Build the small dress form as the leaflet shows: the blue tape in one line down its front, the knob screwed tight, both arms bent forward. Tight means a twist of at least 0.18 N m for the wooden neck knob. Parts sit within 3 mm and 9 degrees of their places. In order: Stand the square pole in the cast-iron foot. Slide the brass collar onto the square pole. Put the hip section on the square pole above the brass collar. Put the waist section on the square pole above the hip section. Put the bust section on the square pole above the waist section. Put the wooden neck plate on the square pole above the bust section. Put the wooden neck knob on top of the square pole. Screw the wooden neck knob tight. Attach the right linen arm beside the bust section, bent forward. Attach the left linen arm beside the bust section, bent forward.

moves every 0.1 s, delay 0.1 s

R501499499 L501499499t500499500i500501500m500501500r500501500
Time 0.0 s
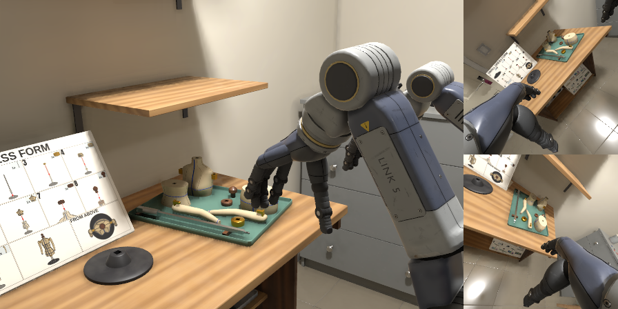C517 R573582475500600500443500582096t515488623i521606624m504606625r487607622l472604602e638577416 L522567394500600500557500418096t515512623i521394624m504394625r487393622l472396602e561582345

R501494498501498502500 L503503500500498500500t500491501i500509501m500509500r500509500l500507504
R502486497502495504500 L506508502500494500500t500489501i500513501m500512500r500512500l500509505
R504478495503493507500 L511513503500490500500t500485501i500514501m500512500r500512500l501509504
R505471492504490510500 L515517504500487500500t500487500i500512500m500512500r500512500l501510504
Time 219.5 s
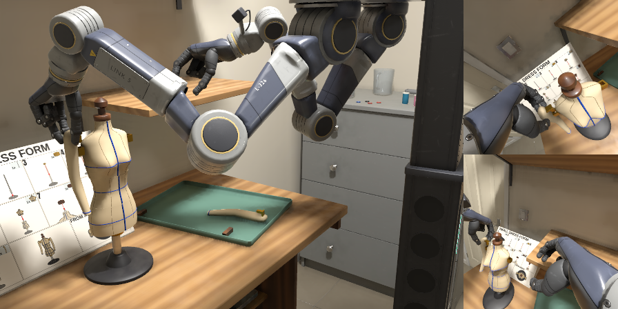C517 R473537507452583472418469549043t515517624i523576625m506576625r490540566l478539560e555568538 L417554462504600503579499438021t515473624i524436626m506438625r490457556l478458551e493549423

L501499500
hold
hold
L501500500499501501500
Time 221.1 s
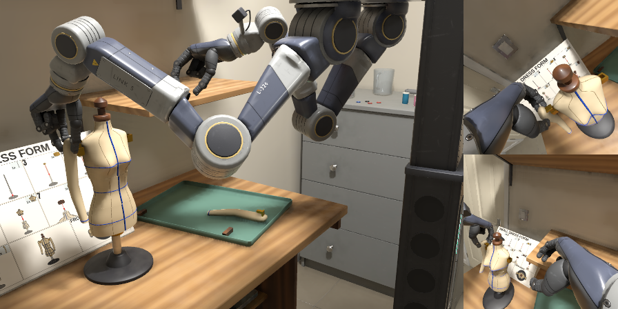C517 R473537507452583472418469549043t515517624i523576625m506576625r490540566l478539560e555568538 L417558461501600501577500436021t515473624i524436626m506438625r490457556l478458551e495551424

hold
L502502500
L502505500
L502506500
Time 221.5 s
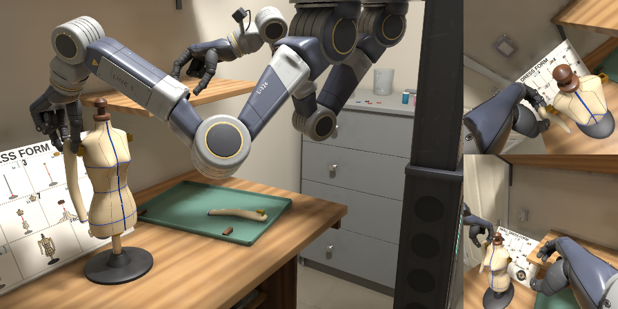C517 R473537507452583472418469549043t515517624i523576625m506576625r490540566l478539560e555568538 L417559461501600501577500436021t515473624i524436626m506438625r490457556l478458551e495551424

L502505500
L502503501
hold
hold
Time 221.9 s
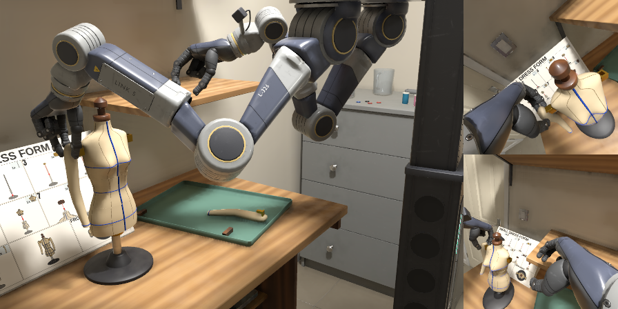C517 R473537507452583472418469549043t515517624i523576625m506576625r490540566l478539560e555568538 L417561461501600501577500436021t515473624i524436625m506438625r490457556l478458551e496552424

hold
Lt500495499i499504499m500501500
Lt501500500i500501500m500501500
Lt500502500i500498500m500498500
Lt500503500i500497500m500497500
Lt500503500i500496500m500495500
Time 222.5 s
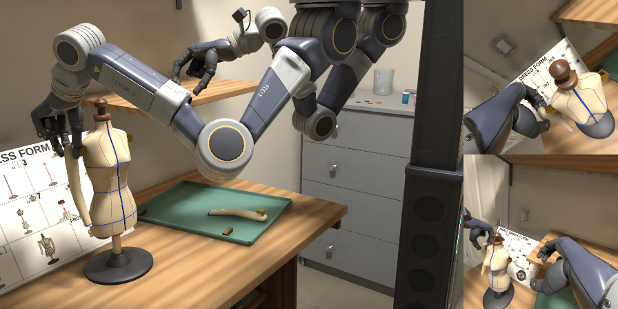C517 R473537507452583472418469549043t515517624i523576625m506576625r490540566l478539560e555568538 L417561461501600501577500436025t515475625i524434626m506436625r490457556l478458551e496552424

Lt500507500i500492500m500490500r500501502l500501501
L501499500i500491500m500489500r500503503l500502504
Lr500502506l500501503
Lr500501504l501501505
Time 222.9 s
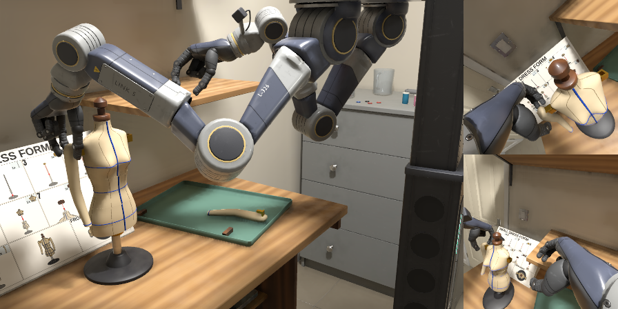C517 R473537507452583472418469549043t515517624i523576625m506576625r490540566l478539560e555568538 L417562461501600501577500436042t515482625i524425626m506425626r490460559l478460554e496552424

Lr500500503l501501504
Lm501500500r500500502l501501504
Lr500500502
Lr500500502l500500502
Lr500500502
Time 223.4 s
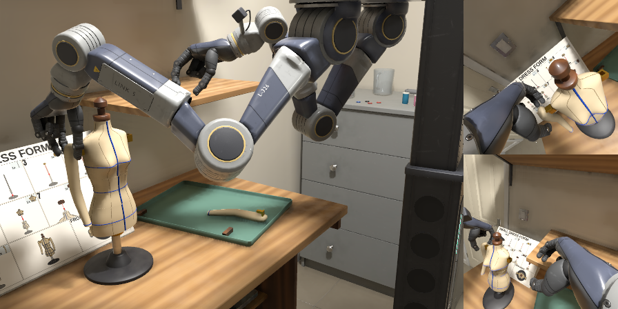C517 R473537507452583472418469549043t515517624i523576625m506576625r490540566l478539560e555568538 L417561461501600501577500436043t515482625i524424626m507424626r490460564l478461559e496552424

Lr500500502
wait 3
L503488500
L505476498501501500500
L514471489505504501500e501491489
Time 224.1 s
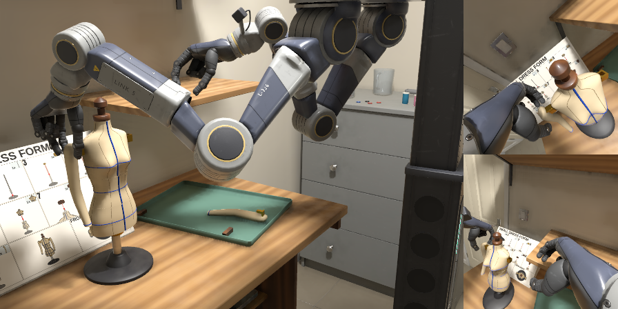C517 R473537507452583472418469549043t515517624i523576625m506576625r490540566l478539560e555568538 L417558461501600501576500436043t515482625i524424626m507424626r490460566l478461560e495550424

L524473481510507502500
L533480480512510502500
L538489484513512502500
L541498493512513503500
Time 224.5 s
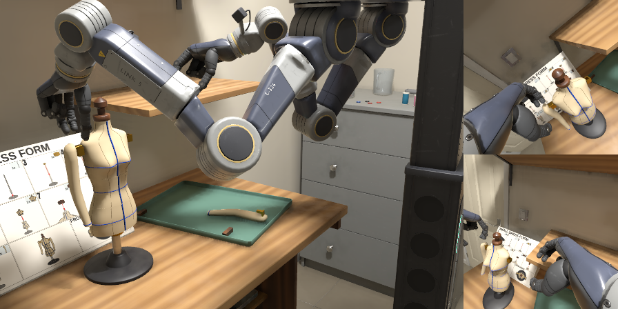C517 R473537507452583472418469548043t515517624i523576625m506576625r490540566l478539560e555568538 L428548455498599515568512428043t515482625i524424626m507424626r490460566l478461560e502553419

L543506502511513504500
L543513512510514504500
L543518519509515504500e529528514
L540523524507515504500
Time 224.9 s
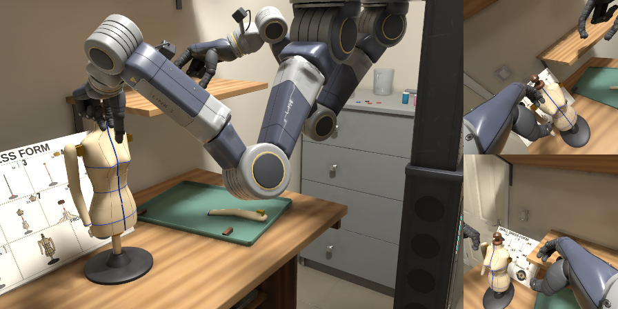C517 R473537507452583472418469549043t515517624i523576625m506576625r490540566l478539560e555568538 L446552458496595531551528419043t515482625i524424626m507424626r490460566l478461560e514566424

L537525528505514504500
L533526531504513503500
L529527533503513503500
L527528535502513503500
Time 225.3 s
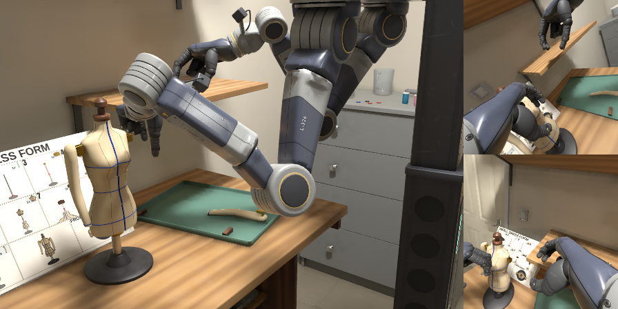C517 R473537507452583472418469549043t515517624i523576625m506576625r490540566l478539560e555568538 L460563471498592538531537413043t515482625i524424626m507424626r490460566l478461560e525576435

L525528536500513502500
L523528537499513502500
L521528537499513502500
L519528538498513502500
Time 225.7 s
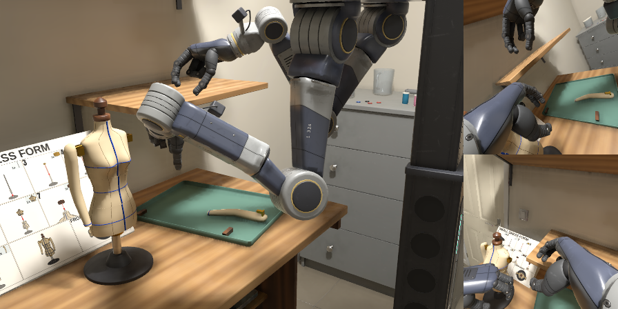C517 R473537507452583472418469549043t515517624i523576625m506576625r490540566l478539560e555567538 L470576488502592538512538408043t515482625i524424626m507424626r490460566l478461560e533581446

L518528538497513502500e509504510
L519529538496513502500e506502507
L519529538495512502500e503502506
L520529538494512503500e500501505
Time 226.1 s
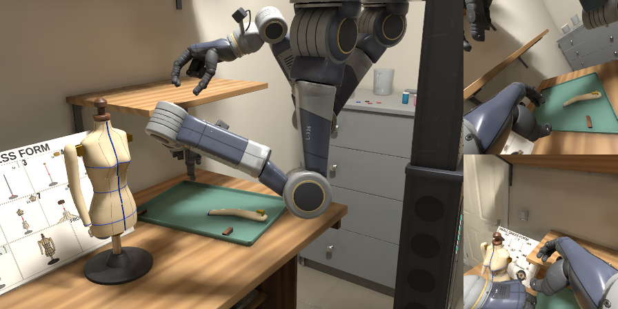C517 R473537507452583472418469549043t515517624i523576625m506576625r490540566l478539560e555568538 L477589505507594532492533406043t515482625i524424626m507424626r490460566l478461560e535582450

L521530536493513503500
L523530534493513503500
L525530533492512504500
L528531531492512504500
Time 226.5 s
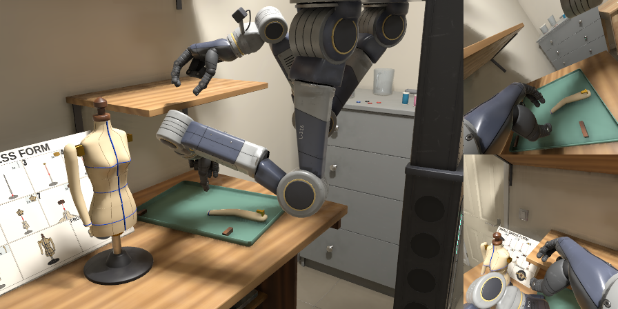C517 R473537507452583472418469549043t515517624i523576625m506576625r490540566l478539560e555568538 L486603520509598520473522406043t515482625i524424626m507424626r490460566l478461560e533582451

L531531529492511505500
L532529527492510506500
L531527524492509506500
L525522518494507504500
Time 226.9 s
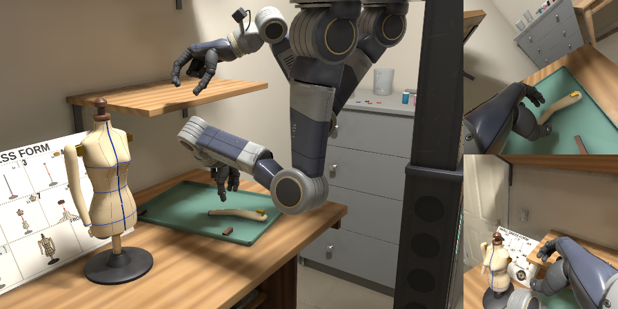C517 R473537507452583472418469549043t515517624i523576625m506576625r490540566l478539560e555568538 L498617533504600505456507410043t515482625i524424626m507424626r490460566l478461560e531582453

R501500500 L518514513496505503500
L509507506
hold
L501499500
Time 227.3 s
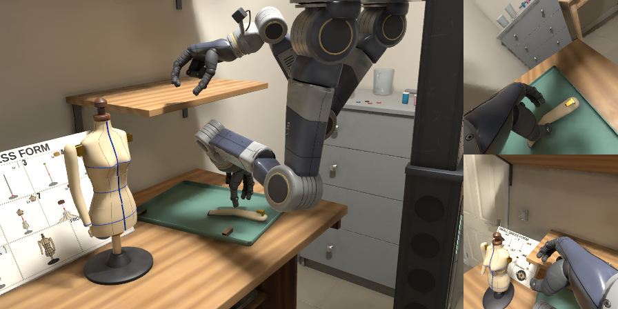C517 R473537507452583472418469549043t515517624i523576625m506576625r490540566l478539560e555568538 L504623537501600500450500413043t515482625i524424626m507424626r490460566l478461560e530582454

hold
hold
L501500500
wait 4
L501509500
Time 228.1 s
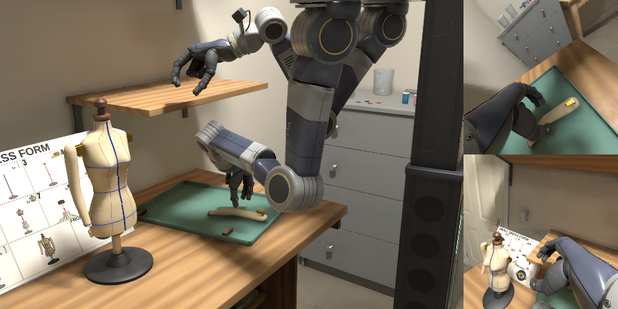C517 R473537507452583472418469549043t515517624i523576625m506576625r490540566l478539560e555568538 L504623537501600500451500413043t515482625i524424626m507424626r490460566l478461560e530582454

L501519500
L501522500e501500499
L501520499
L501512499
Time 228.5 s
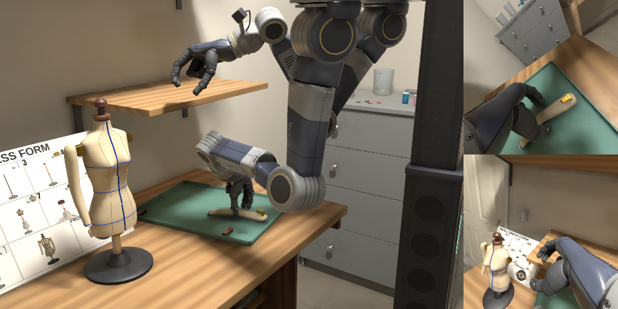C517 R473537507452583472418469549043t515517624i523576625m506576625r490540566l478539560e555568538 L504632537501600500451500413043t515482625i524424626m507424626r490460566l478461560e531582454

hold
hold
Lt500495500i500505500m500505500
Li500506500m500506500
Lt500495500i500506500m500506500
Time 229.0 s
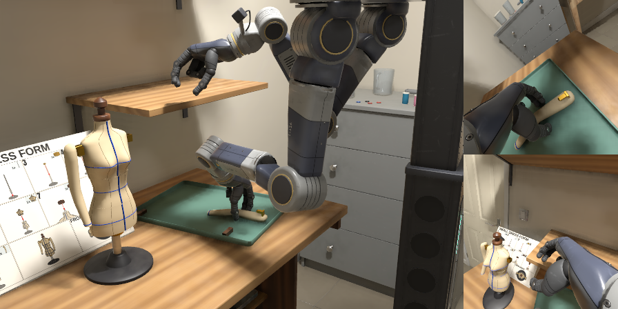C517 R473537507452583472418469549043t515517624i523576625m506576625r490540566l478539560e555568538 L504633537501600500451500413039t515480625i524426626m507426626r490460566l478461560e532582454

Lt500495500i500506500m500506500
Lt500495500i500506500m500506500
Lt499495500i500506500m500506500
Lt499495500i500506500m500506500
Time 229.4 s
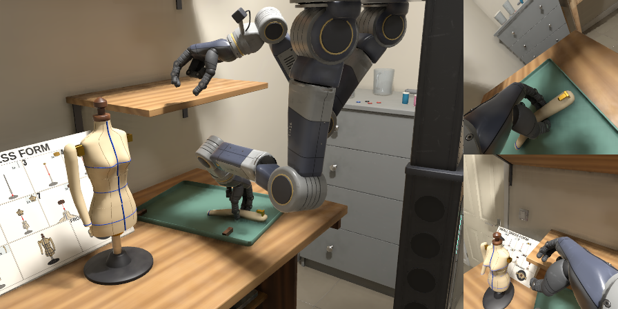C517 R473537507452583472418469549043t515517624i523576625m506576625r490540566l478539560e555568538 L504633537501600500451500413026t516475625i524434626m507434626r490460566l478461560e532582454

Lt500495500i500506500m500506500
Lt500496499i499502499m500502499
Lt501490497i499504498m499504497r500499498l501500498
Lt502484495i498506497m499506496r500500497l501500497
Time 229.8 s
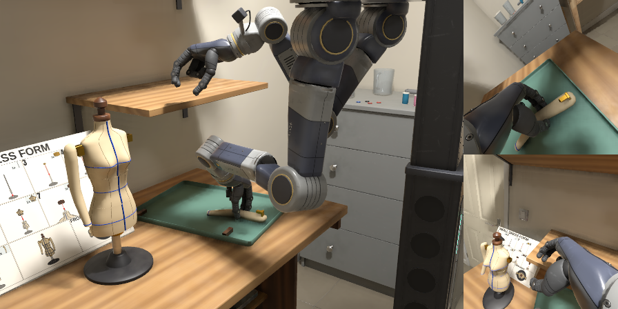C517 R473537507452583472418469549043t515517624i523576625m506576625r490540566l478539560e555568538 L504632537501600500451500413022t515474625i524436626m507437626r490460566l478461560e532582454

Li499507498
Li499508498m500507497r500500497l501500497
Lt501486496r500500497
Ll501500498
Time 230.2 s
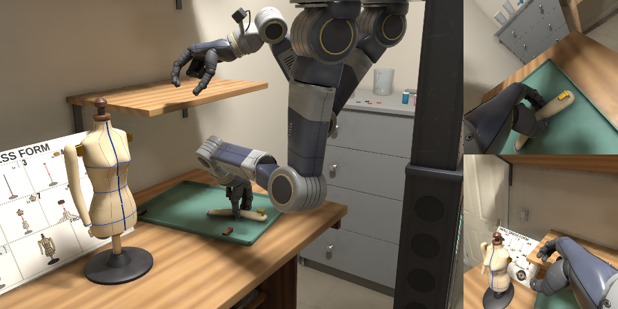C517 R473537507452583472418469549043t515517624i523576625m506576625r490540566l478539560e555568538 L504633537501600500451500413020t515471624i524436626m506437625r490460562l479461556e532582454

Lr500500497l500500498
hold
Lr500499497l500500498
hold
Ll500499498
hold
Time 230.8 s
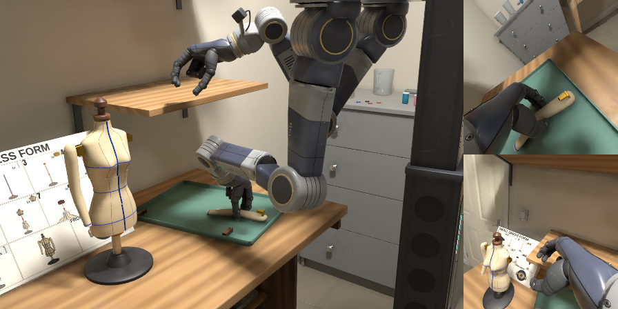C517 R473537507452583472418469549043t515517624i523576625m506576625r490540566l478539560e555568538 L504633537501600500451500413020t515472624i524436626m507437625r490459557l479460552e532582454

R502499502t500499500i500501500m500502500 L501497500r499499499
R504496512499500500500 L501488500
R508494524498500499500 L501478500r499499499l500499499
R514493536496500497500 L500473500499498499500
R520494542494500496500 L500473499498495497500
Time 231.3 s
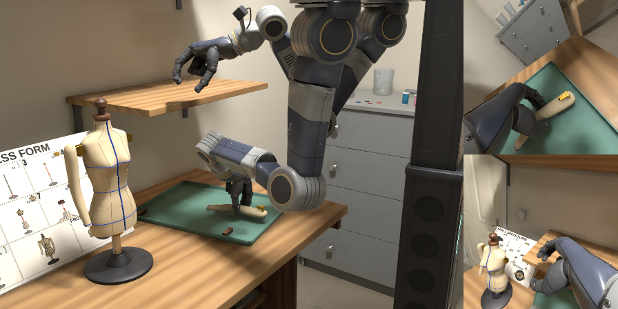C517 R475535514453583470418471549045t515517624i523577625m506578625r490540566l478539560e555568541 L504626537501600500451500413020t515472624i524436626m507437625r490458556l478459551e530582454

R529500541493501496500 L499480498498490494500r500498499l500499500
R537508534492501495500 L497487497497487492500
R540519524492501495500 L497490495497485492500
R540528516492501495500 L497490494497485492500
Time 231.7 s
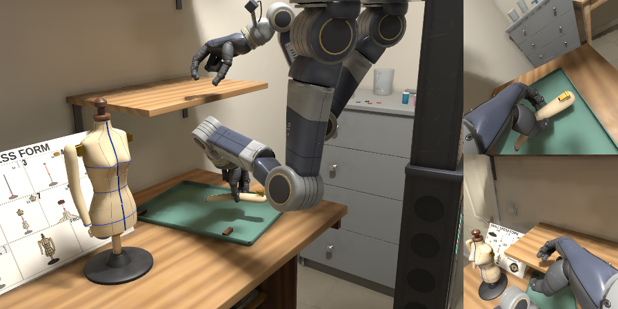C517 R486536529457582462417481552046t515517624i523577625m506578625r490540566l478539560e558571545 L503619536509600498463501407020t515472624i524436626m507437625r490457556l478458551e530582454

R536536510492502494500 L497490494497485491500
R531541507492502494500 L497490495497485491500
R525545507492502494500 L497491495497485491500
R521547508492501494500 L497491494497485491500
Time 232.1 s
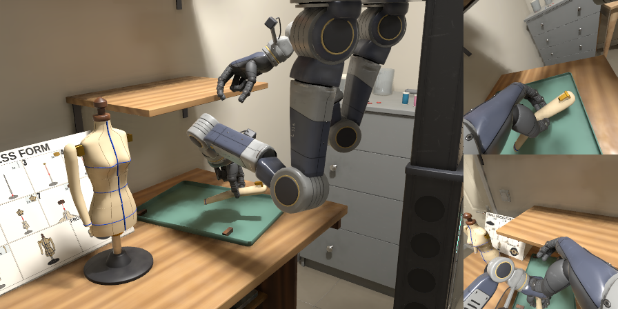C517 R502554535464580452417496556046t515517624i523577625m506578625r490540566l478539560e586582549 L502614534525597498489501401020t515472624i524436626m507437625r490457556l478458551e534583454

R517547511493501494500 L498491493497485491500
R514544513493502494500 L498491493496485492500
R510535512494502495500 L498491493496485492500
R506524510496501497500 L498491493497485491500
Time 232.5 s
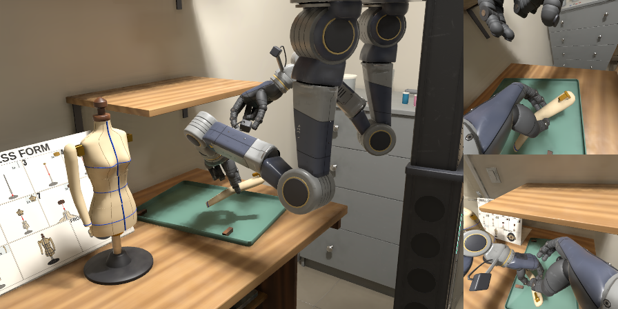C517 R509574540470577444419511558046t515517624i523577625m506578625r490540566l478539560e606583551 L501610531538593501512496401020t515472624i524436626m507437625r490457556l478458551e537583455

R503513505 L498491493498485491500
L498492493497485491500
L499492493497485491500
L499492493497485492500
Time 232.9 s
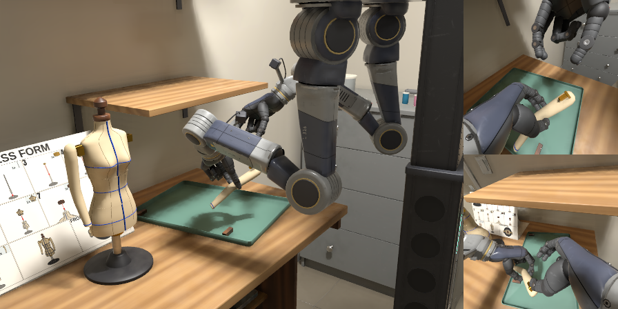C517 R510578543471577442419513558046t515517624i523577625m506578625r490540566l478539560e609583551 L500606528549587508534489406020t515472624i524436626m507437625r490457556l478458551e542583457

L499491493497485492500
R501499500 L499491494497485491500
L500490494497485491500
L500490494496485491500
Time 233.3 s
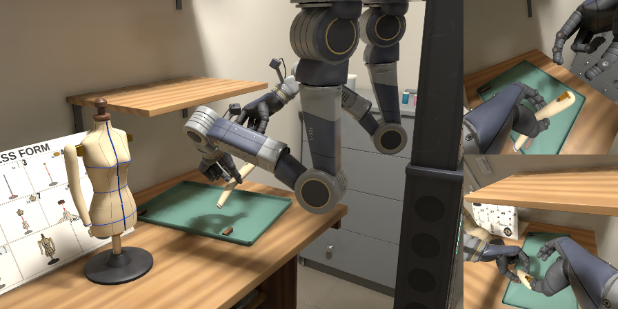C517 R510578543471577443419513558046t515517624i523577625m506578625r490540566l478539560e609583551 L500602526558580517553480417020t515472624i524436626m507437625r490457556l478458551e546584459

L499490495496486492500
L500490496497487492500
L500491497498489494500
L500493497498492496500
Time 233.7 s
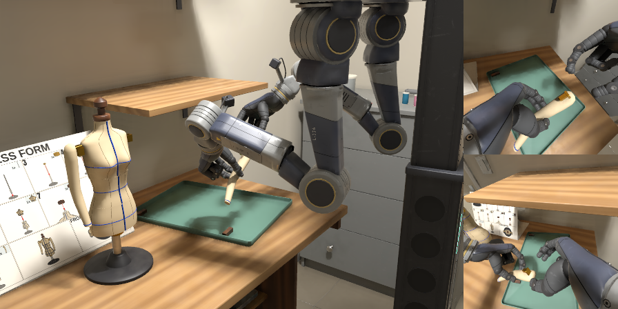C517 R510578543471577443419513558046t515517624i523577625m506578625r490540566l478539560e609583551 L500597524563573527565469431020t515472624i524436626m507437625r490457556l478458551e547584459

L501497498499496498500
hold
hold
hold
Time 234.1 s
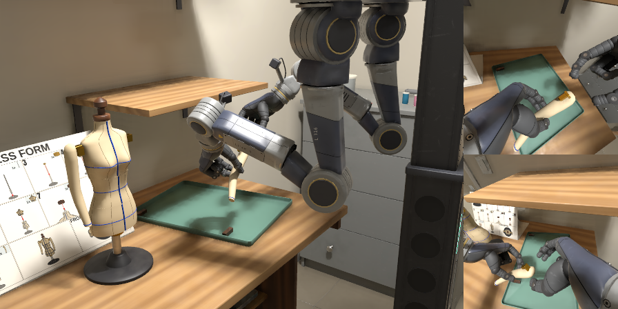C517 R510578543471577443419513558046t515517624i523577625m506578625r490540566l478539560e609583551 L500596524563572529568466435020t515472624i524436626m507437625r490457556l478458551e548583460

L501499500
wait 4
R500500499 L500500499
hold
hold
hold
R500504496498502499500
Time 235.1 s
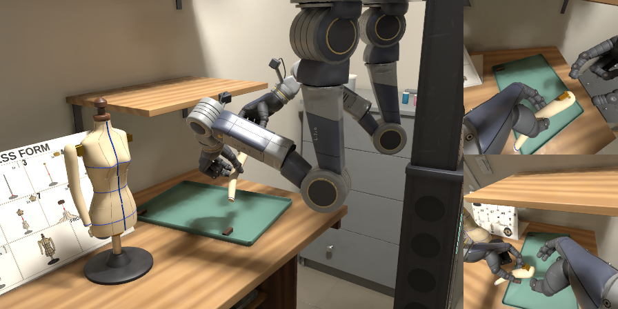C517 R510578542471577443419513558046t515517624i523577625m506578625r490540566l478539560e609583551 L499596524563572529568466435020t515472624i524436626m507437625r490457556l478458551e547584459

R499510492497504498500
R497514489497504498500
R496514488498503498500
R495513489499501499500
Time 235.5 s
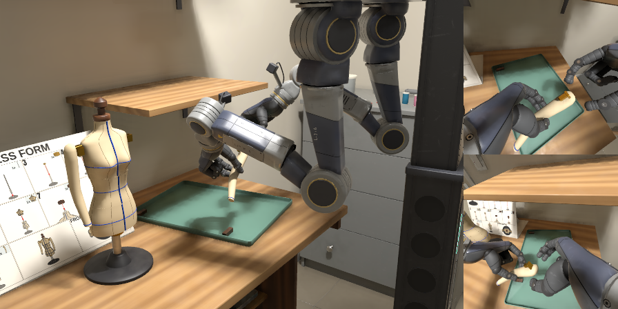C517 R509583539471575441423518561046t515517624i523577625m506578625r490540566l478539560e611583551 L500596524563572529568466435020t515472624i524436626m507437625r490457556l478458551e547584459

R496511490
R498507494
hold
hold
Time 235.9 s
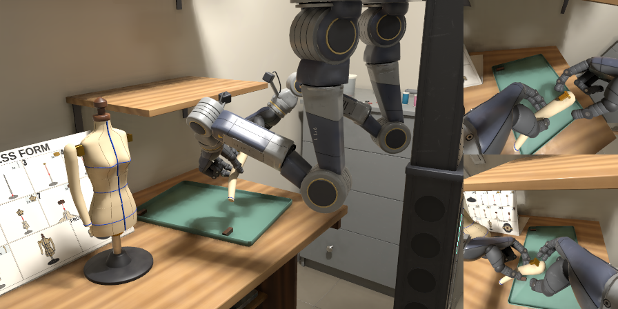C517 R507587536471575441423519561046t515517624i523577625m506578625r490540566l478539560e611583552 L499596524563572529568466435020t515472624i524436626m507437625r490457556l478458551e547584459

Rt500505500i500496500m500495500
hold
Rt500505500i500496500m500495500
Rt500505500i500496500m500495500
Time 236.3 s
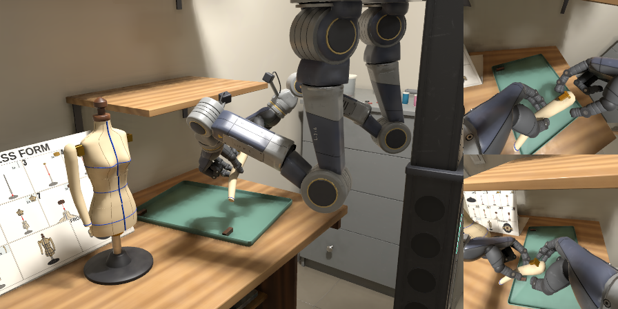C517 R507587536471575441423519561037t515521625i523573625m506573625r490540566l478539560e611583552 L500596524563572529568466435020t515472624i524436626m507437625r490457556l478458551e547584459

Rt500504500i500496500m500495500
Rt500504500i500496500m500495500
Rt500504500i500496500m500495500
Rt500505500i500496500m500495500
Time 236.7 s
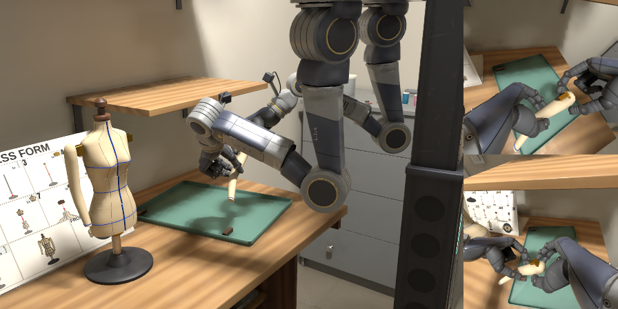C517 R507587536471575441423519561027t515526625i523568625m506567626r490540566l478539560e611583552 L500596524563572529568466435020t515472624i524436626m507437625r490457556l478458551e547584459

Rt500505500i500496500m500494500
Rt500500499i500496500m500500499
Rt500500499i500496500m500500499
Ri500495500
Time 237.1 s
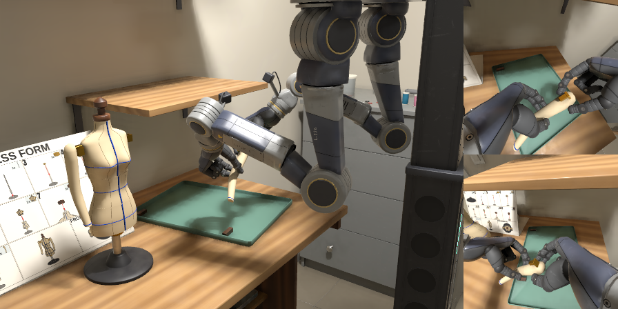C517 R507587536471575441423519561025t515526624i523564625m506566625r490540566l478539560e611583552 L500596524563572529568466435020t515472624i524436625m507437625r490457556l478458551e547584459

Rt500506499i500499500m500496499l501500499
Rt501512498i500498499m500494499r500500497l501501498
Rt501511498l501500497
Rt501511498i499496499r500500497
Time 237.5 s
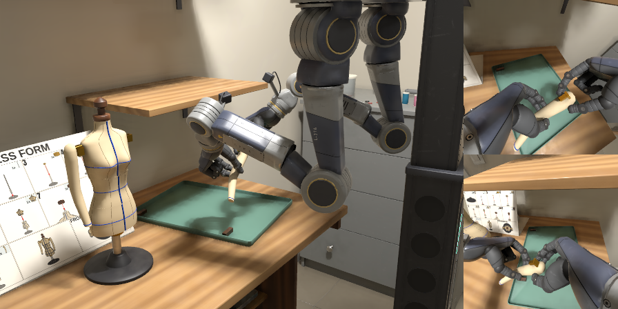C517 R507587536471575441423518561022t515528624i524564625m507565626r490540564l479539558e611583552 L500596524563572529568466435020t515472624i524436626m507437625r490457556l478458551e547584459

Ri499495499m500494498r500500497l501500497
Rr500500497
Rl501501498
Rm499493497r500500497l500500498
hold
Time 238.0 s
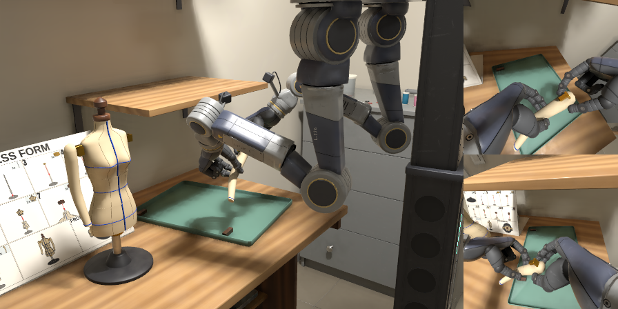C517 R507587536471575441423519561022t515528624i524564626m506565626r490540560l479540554e611583552 L499596524563572529568466435020t515472624i524436626m507437625r490457556l478458551e547584459

Rt501511497r500501497l500500498
Rt501512497l500501498
Ri499495498r500501498
Rr500501498 Li499509497m499507498
Rt501513497l500501499 Lt501490498i499507498m499505499
Rr500501499 Lt500496499i500502499m500502499
Rr499502499l500501499 Lt500501500i500499500m501499500
Rm500493497 Lt500502500i500498500m501498500
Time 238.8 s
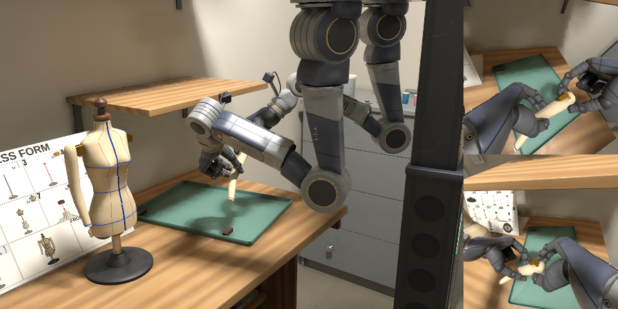C517 R507587536471575441423519561021t515528624i523564625m506565625r490542556l478541551e611583552 L500596524563572529568466435021t515472624i524436625m506436626r490457556l478458551e547584459

Ri499494498 Lt500503500i500497500m500497500
Rt500514496 Lt500504500i500496500m500496500
Lt500509500i500490500m499490499r500502504l501502503
Lt500507500r500501503l500501503
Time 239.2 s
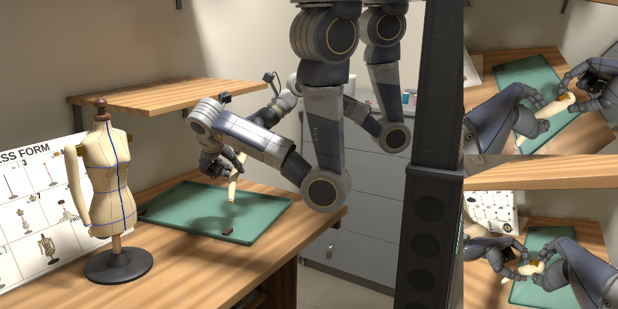C517 R507587536471575441423519561021t515528624i523564625m506565625r490543556l478542551e611583552 L500596524563572529568466435032t515477624i524430626m507431626r490457556l478458552e547584459

Lr500502507l501502505
Lm500498500r500501504l500501503
Ll500500502
Lr500500502l500500502
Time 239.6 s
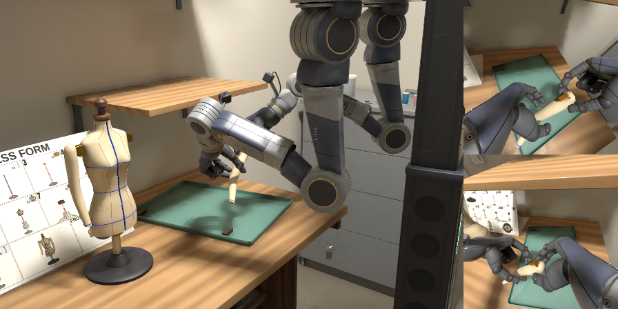C517 R507587536471575441423518561021t515528624i523564625m506565625r490543556l478542551e611583552 L500596524563572529568466435043t514482624i524424626m506424625r490459563l478460557e547584459

Lr500500502
Lr500500502
Lr500500502l501500502
hold
hold
Lr500501501l500501501
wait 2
B500504500
B502516500
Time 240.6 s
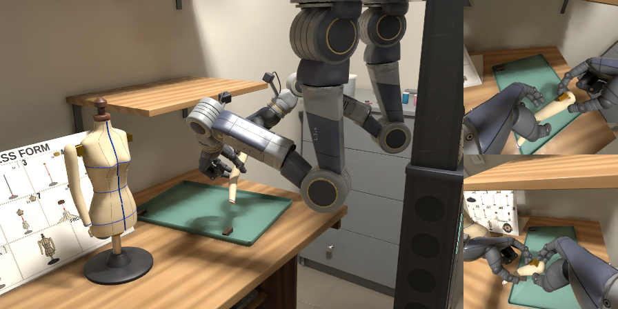C517 R507587536471575441423519561021t515528624i523564625m506565625r490543556l478542551e611583551 L499596524563572529568466435043t514482624i524424626m506424625r490460566l478461560e547584459

B504531500
B505542500
B505544500
B504537501
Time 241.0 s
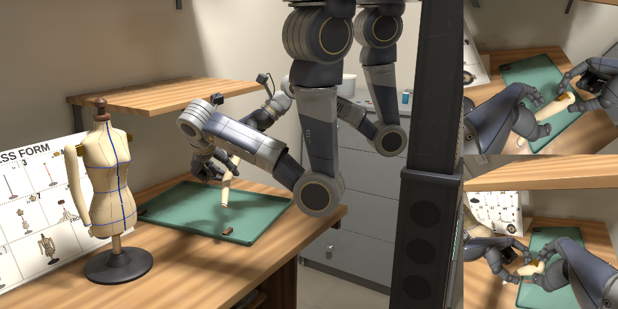C517 R500587527471575441423519561021t515528624i523564625m506565625r490543556l478542551e604583543 L493596515563572529568466435043t514482624i524424626m506424625r490460566l478461560e540584450

B502522501
hold
hold
hold
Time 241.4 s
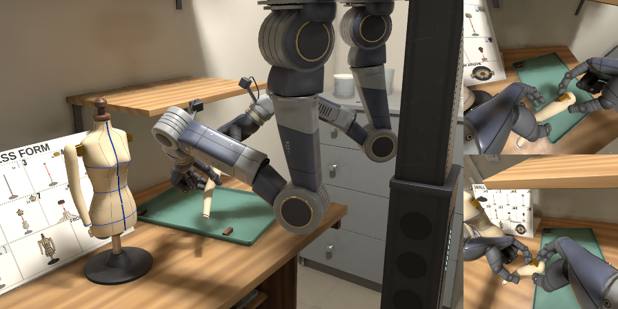C517 R493587517471575441423519561021t515528624i523564625m506565625r490543556l478542551e598582534 L485596505563572530568467435043t514482624i524424626m506424625r490460566l478461560e534584442

hold
hold
hold
hold
